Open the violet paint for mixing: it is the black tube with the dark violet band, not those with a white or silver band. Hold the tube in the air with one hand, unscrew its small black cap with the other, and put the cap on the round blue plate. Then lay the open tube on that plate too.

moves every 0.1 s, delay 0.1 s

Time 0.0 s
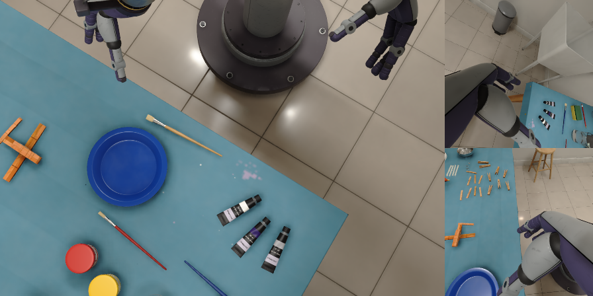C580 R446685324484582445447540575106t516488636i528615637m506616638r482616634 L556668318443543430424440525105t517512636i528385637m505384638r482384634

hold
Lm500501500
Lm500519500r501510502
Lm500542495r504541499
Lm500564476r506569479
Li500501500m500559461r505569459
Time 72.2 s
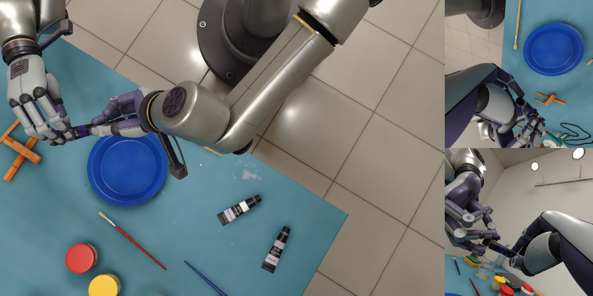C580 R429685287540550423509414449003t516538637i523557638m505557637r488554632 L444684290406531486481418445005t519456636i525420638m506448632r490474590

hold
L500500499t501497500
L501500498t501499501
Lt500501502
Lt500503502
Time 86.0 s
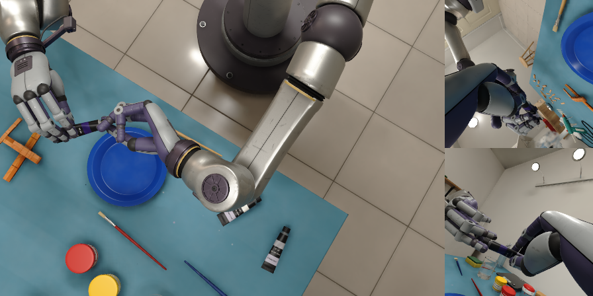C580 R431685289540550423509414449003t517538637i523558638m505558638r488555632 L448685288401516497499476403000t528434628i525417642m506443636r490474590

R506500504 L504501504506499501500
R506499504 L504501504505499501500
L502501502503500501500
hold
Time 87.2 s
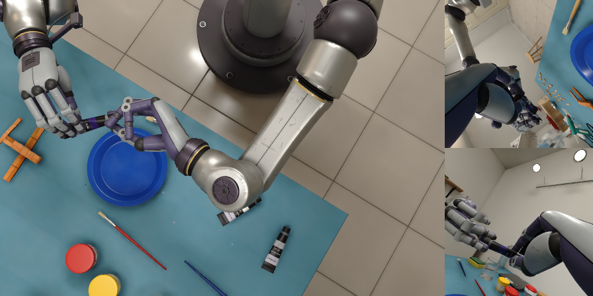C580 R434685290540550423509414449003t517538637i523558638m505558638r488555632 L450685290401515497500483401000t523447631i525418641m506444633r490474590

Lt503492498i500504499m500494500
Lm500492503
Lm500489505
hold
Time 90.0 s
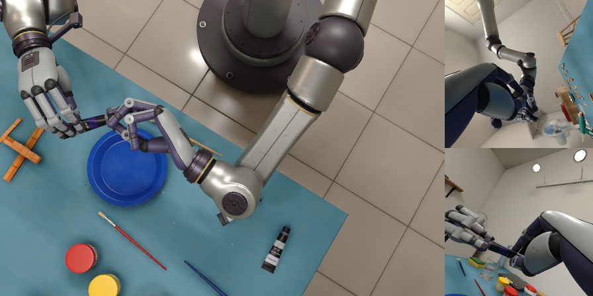C580 R434685290540550423509414449003t516538637i523557638m505558637r488556632 L450688289400505496505523403000t526439629i526411640m505433634r490474590

L499501500500500500500
hold
Lm500491504
Lt500502501i501492500m500505501
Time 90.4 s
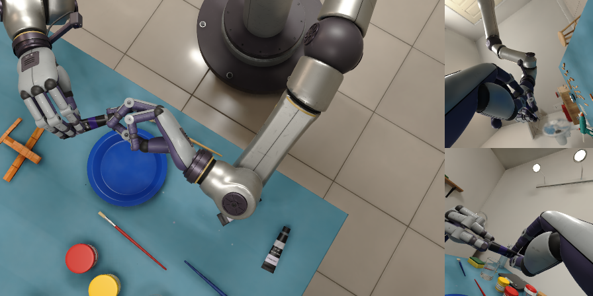C580 R434685290540550423509414449003t516538637i523557638m506558637r488556632 L450688289400504497504524403001t526439629i526411640m505433634r490474590

Li501489499
Li501488499
L500500499i501494500m500502500
Li500501500m500502500
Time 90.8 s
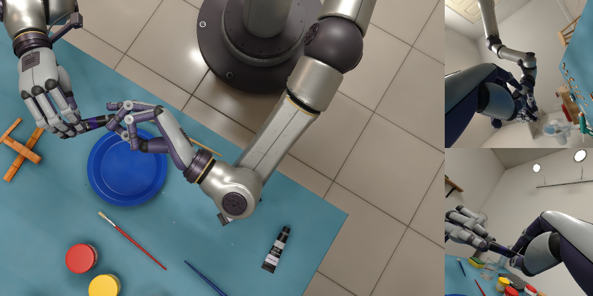C580 R434685290540550423509414449003t516538637i523557638m506558637r488556632 L450688288400505497504524403005t526441630i527399640m505438635r490474590

Li500504500m500503500
Li500504500
Lm500503500
Lm500503500
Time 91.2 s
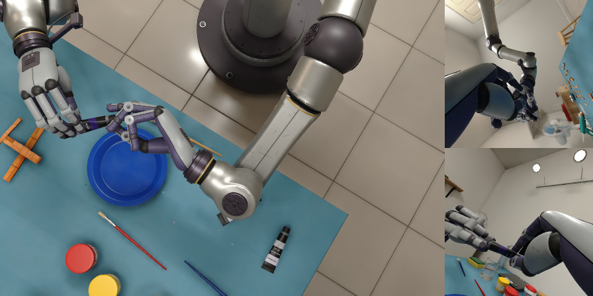C580 R434685290540550423509414449003t516538637i523557638m506557637r488555632 L450688288400505497504524403002t526441630i527404640m505441635r490474590

Lm500503500
Lm500503500
hold
Lm500502500
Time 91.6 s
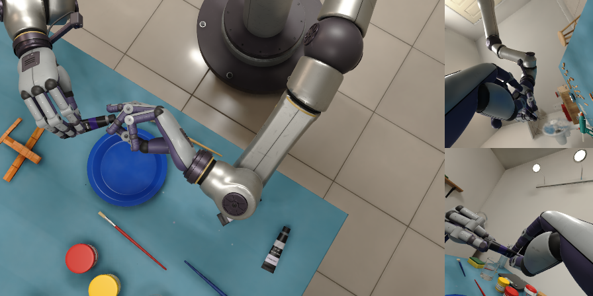C580 R434685290540550423509414449003t517538637i523557638m506557637r488555632 L450688288400505496504524403000t526441630i527404640m505444635r490474590

L500500501m500502500
L505499503m500503500
L511498503m500503500
L513498503
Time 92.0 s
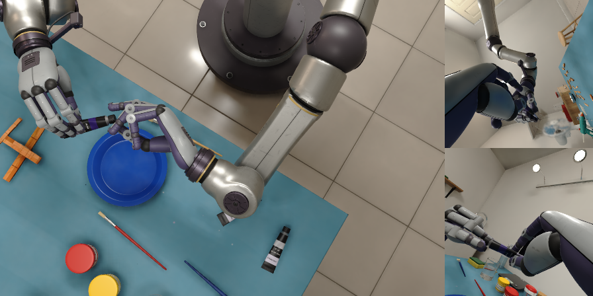C580 R434685290540550423509414449003t517538637i523558638m506557637r488554632 L452688289400504496505523403000t526441630i527404640m506448635r490474590

L511499503i500499499
L506499502i500498499
hold
Li500499499
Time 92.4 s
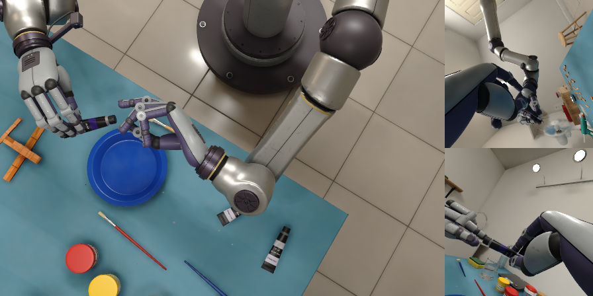C580 R434685290540550423509414449003t517538637i523558638m506557637r488554632 L455687290400505496505523403000t526441630i527402639m505449635r490474590

Li500499499
L500500500499500500500t494519506i498521500m500485503r500495501
L500500501494500499500t491529507i498524500m500479503
L500499502488499497500t491527505m500482502r500496499
L500498503484499497500m500489501
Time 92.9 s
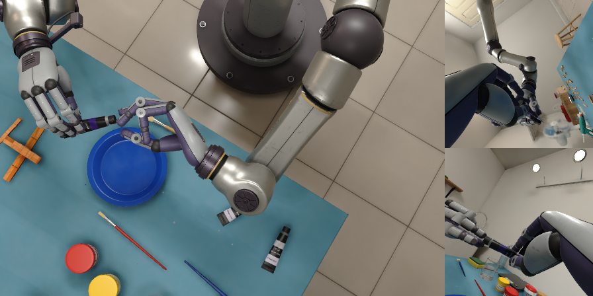C580 R434685290540550423509414449003t517538637i523558638m505557637r488554632 L455687290400506495506515401022t518465637i525424639m506430638r489470590

L500499503482499497500t498506500m500496500r500499498
L499499503482499496500m500498500
L499498503482499496500
Rt502526490i499484493m500498500r500497498 L500499503482499496500
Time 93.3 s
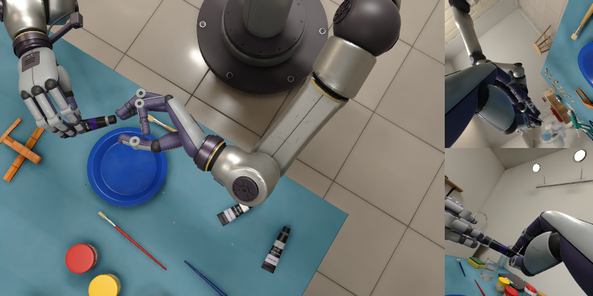C580 R434685290540550423509414449003t517538637i523558638m506557637r488554632 L455687292401509492507488401028t516471637i525426638m506426638r489469588

L500499503482499496500
L499498504482499496500
L499498504482499496500
L500499503482499496500
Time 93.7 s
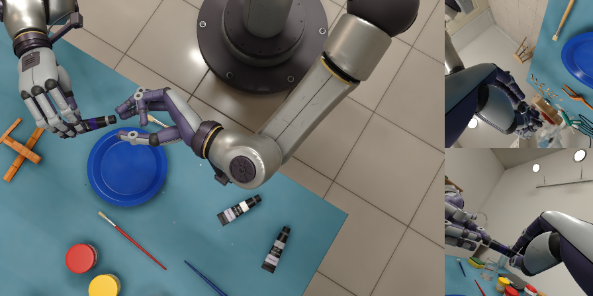C580 R434685290540550423509414449003t517539637i523558638m506557638r488554631 L455687293401511487507461408029t516471637i525426638m506426638r489469588

L500499503482499496500
L499499503482499496500
L499499503482499496500
L499499503482499496500
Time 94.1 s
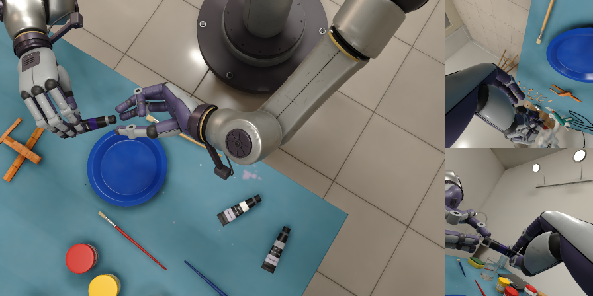C580 R434685290540550423509414449003t517539637i523558638m506557638r488554631 L455687294402512483506437422029t516471637i525426638m506426638r489469588

L499499504483498496500
L499499504483498497500
L499499503482499497500
L499499503482499496500
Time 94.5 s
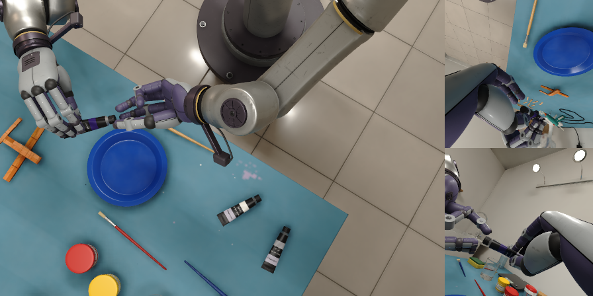C580 R434685290540550423509414449003t517539637i523558638m506557638r488554631 L454686295403511478504419442029t516471637i525426638m505426638r489469588

L499499503483498496500
L500500503485498497500
L500500502488499498500
L500500502493500498500
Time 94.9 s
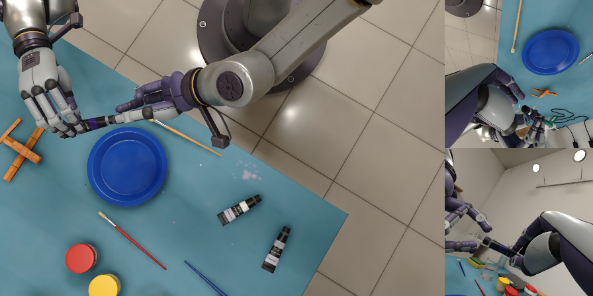C580 R434685290540550423509414449003t517539637i523558638m505557638r488554631 L454686296404510474501408462029t516471637i525426638m505426638r489469588

hold
Rt501525490i499483492m500497498r500497499
hold
L499500500
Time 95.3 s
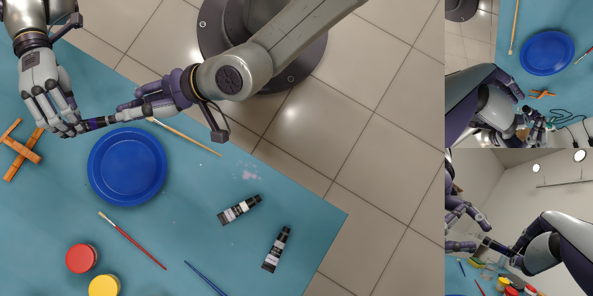C580 R434685290540550423509414449002t516539637i523558638m505557637r488555632 L454686296404510473500407464029t516471637i525426638m505426638r489469588

L496500498
L493501497
L492501497
L492500498
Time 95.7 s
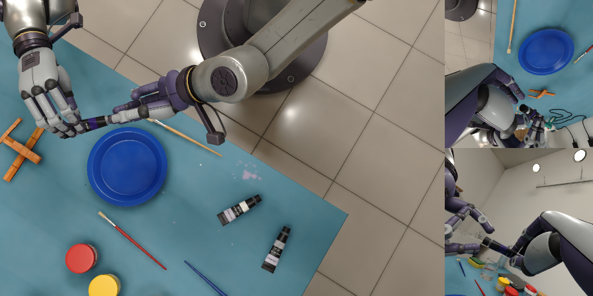C580 R434685290540550423509414449002t516539637i523558638m505557637r488555632 L452686295404510473500407464029t516471637i525426638m506426638r489469588

L494500499
L496501500
L498500499
hold
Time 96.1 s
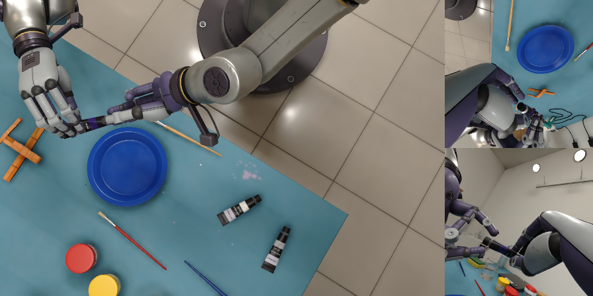C580 R434685290540550423509414449002t516539637i523558638m505557637r488555632 L450686295404510473500407464029t516471637i525426638m506426638r489469588

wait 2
Lt500496501i499507500m500505500
hold
Lt500495500i499507500m500505500
Lt500494500i499507500m500505500
